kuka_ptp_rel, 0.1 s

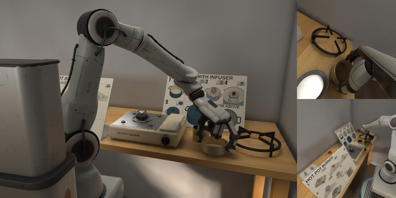R joints 41 9 113 -61 63 79, 381 -435 43, 0 1 -100, -37 -93 -1, 97, tips 22 6 177, 34 124 178, 9 124 178, -14 60 80, -31 59 72. Torso joints 352. Base. Camera -534 -368 451, 94 22 -25, 22 -97 0

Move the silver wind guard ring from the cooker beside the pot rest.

GRIP(82.5)
